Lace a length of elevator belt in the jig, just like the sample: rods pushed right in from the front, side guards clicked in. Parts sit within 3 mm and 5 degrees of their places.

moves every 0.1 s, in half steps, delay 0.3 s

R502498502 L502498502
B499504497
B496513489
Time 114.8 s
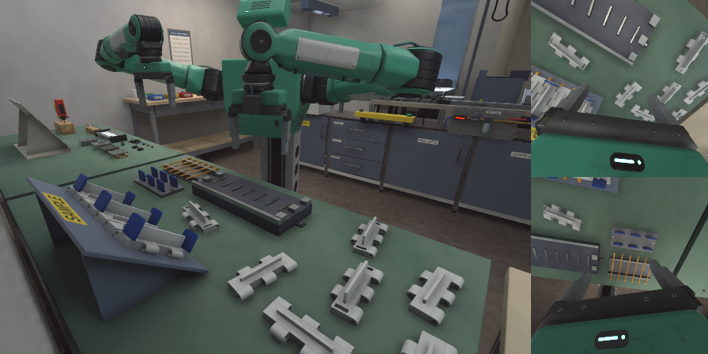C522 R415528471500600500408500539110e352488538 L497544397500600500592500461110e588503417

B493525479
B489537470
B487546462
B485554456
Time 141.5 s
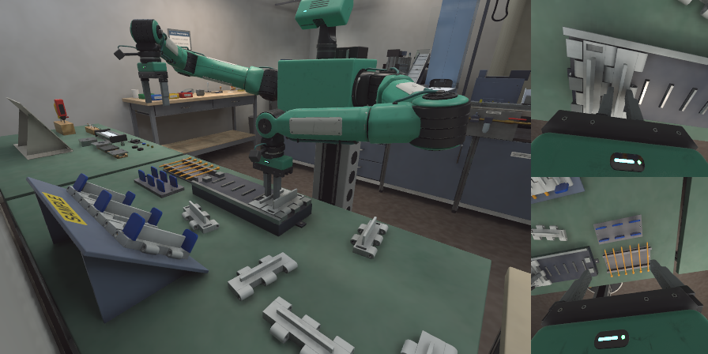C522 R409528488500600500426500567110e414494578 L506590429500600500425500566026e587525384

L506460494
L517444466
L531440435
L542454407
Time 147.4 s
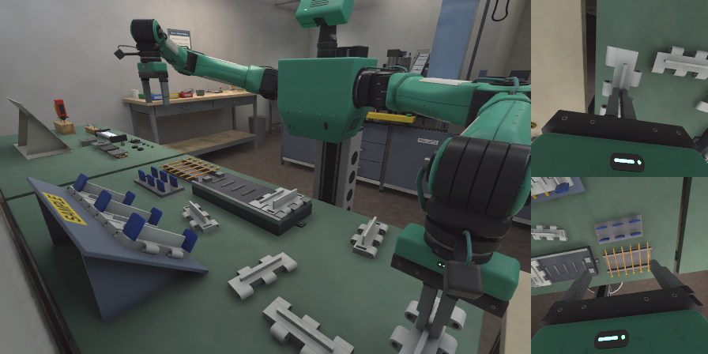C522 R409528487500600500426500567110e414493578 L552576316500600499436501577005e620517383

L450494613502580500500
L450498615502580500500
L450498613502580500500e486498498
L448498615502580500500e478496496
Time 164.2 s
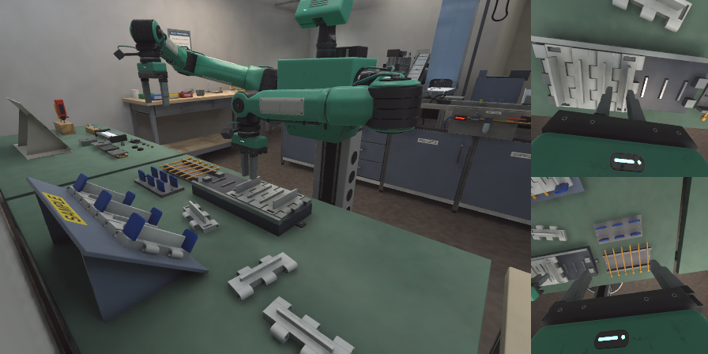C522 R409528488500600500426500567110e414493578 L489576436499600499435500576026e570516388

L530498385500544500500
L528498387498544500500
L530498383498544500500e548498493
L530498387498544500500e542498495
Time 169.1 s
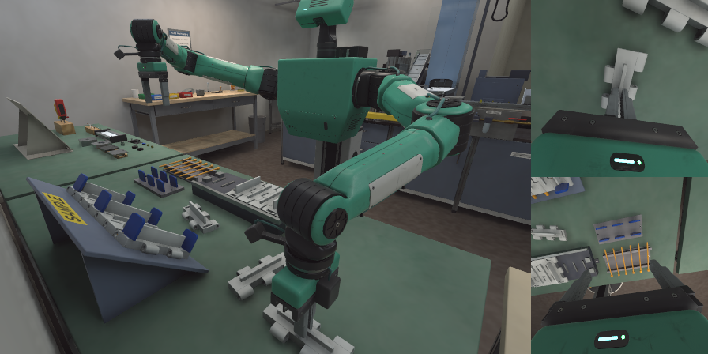C522 R409528488500600500426500567110e414493579 L516598327500600499567500574005e589527383

L487402554500482500500
L476424586500470500500
Re500500494 L470452607502464500500e516474498
L466472617502460500500
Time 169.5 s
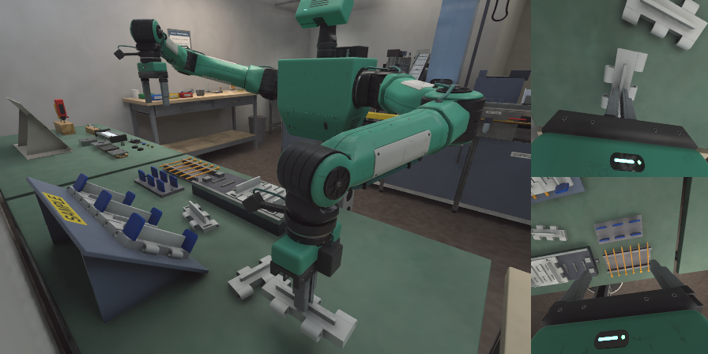C522 R409528487500600500426500567110e414493579 L514580330500600499564501577005e594518382

L466488621502458500500
L464496623502456500500
L464500623502456500500
L464500623502456500500
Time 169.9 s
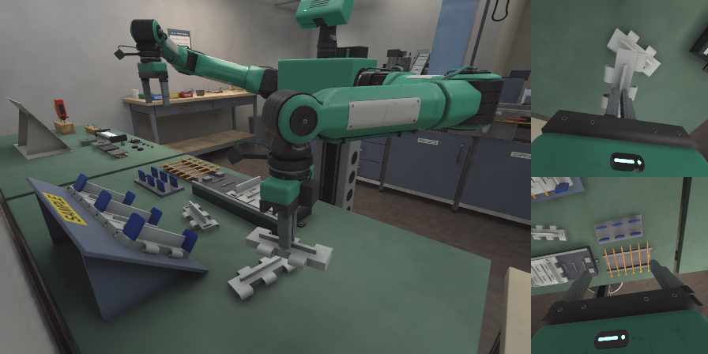C522 R409528488500600500426500567110e415493579 L508570353500600498540502592005e597514382

L464500623502456500500
L464500623500458500500
L466500623500458500500
L466498623502456500500e444498509
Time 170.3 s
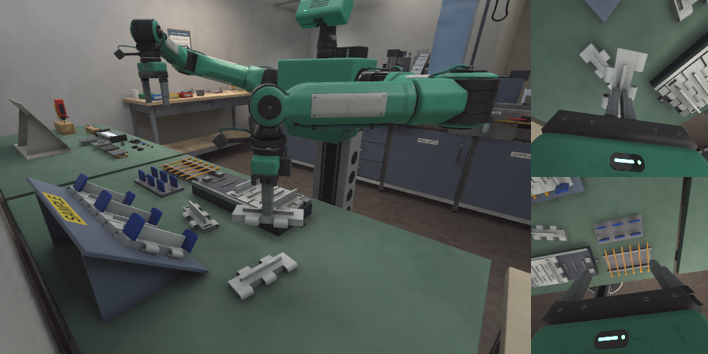C522 R409528488500600500426500567110e415493579 L500570379500600499508501600005e593514383

L466498621502456500500e436494513
L466498619500458500500
L464500621500458500500
L464498621502456502500
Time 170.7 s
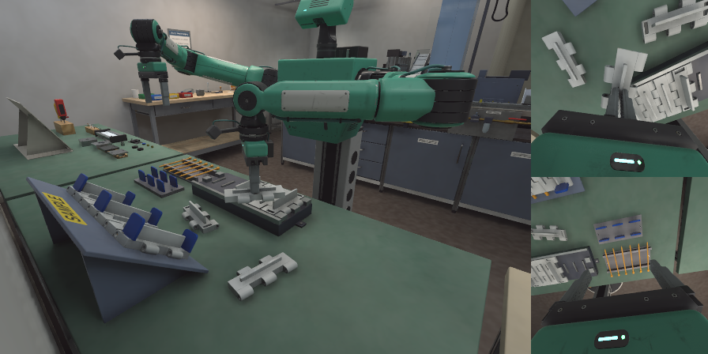C522 R409528488500600500426500567110e415493579 L492570406500600499475501597005e581513385

L466502621502456502500
L468508617500458500500
L472526605500462500500
L478544584500470500500
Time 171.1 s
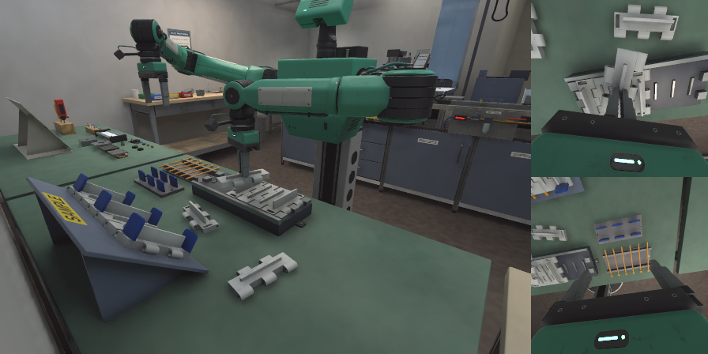C522 R409528488500600500426500567110e415493579 L484571432500600499446500584005e564513390

L489550546502482502500
L498544514502494502500
L504526500
hold
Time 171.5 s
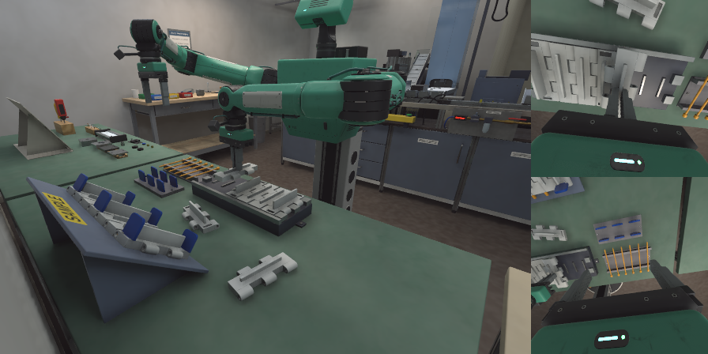C522 R408528488500600500426500567110e415493578 L478578453500600499426501568005e551518397

L502498500
hold
hold
hold
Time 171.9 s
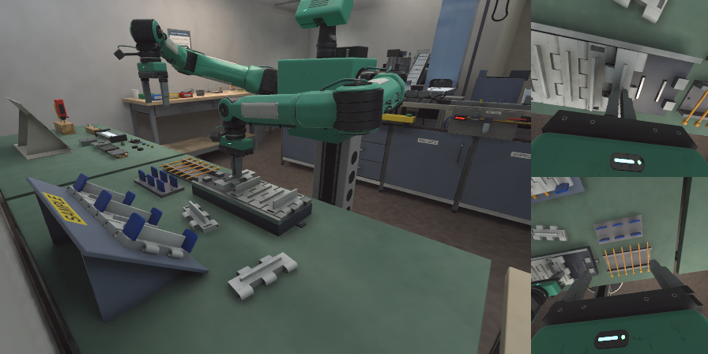C522 R409528488500600500426500567110e415493578 L477583454500600500425500567005e551520397

L504498498
L504498498
hold
hold
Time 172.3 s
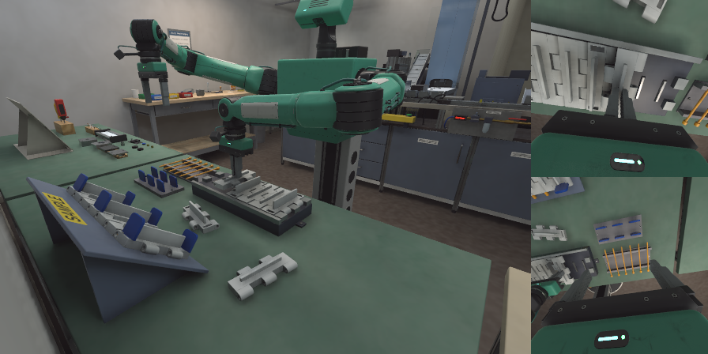C522 R409528488500600500426500567110e415493579 L477583454500600500425500567005e551520397

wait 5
L504506500
L506514502
L506520502
L504518500
L502516500
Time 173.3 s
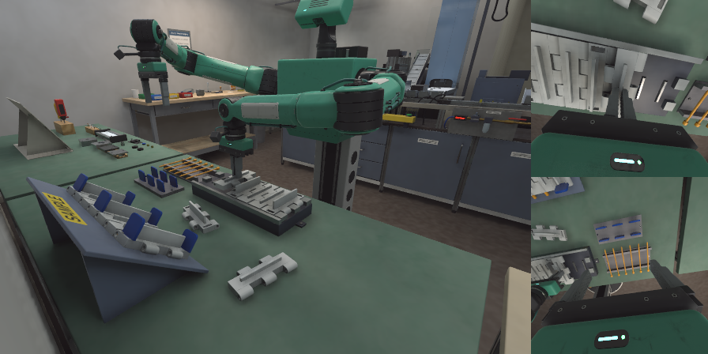C522 R409528488500600500426500567110e415493579 L478584454500600500425500567005e552521397

L502514500
L502508500
hold
hold
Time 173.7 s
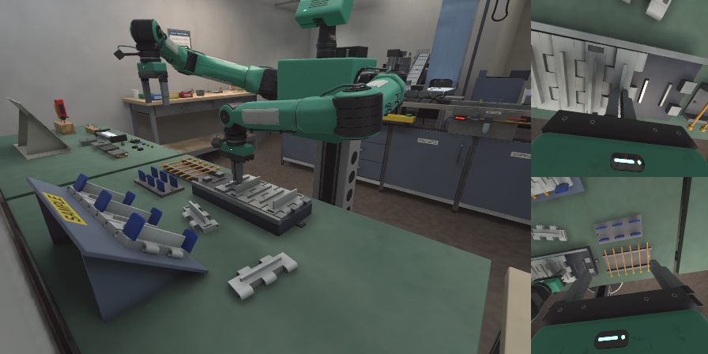C522 R409528488500600500426500567110e415493579 L478589454500600500425500567005e551523397

L502500500500500500521
hold
hold
hold
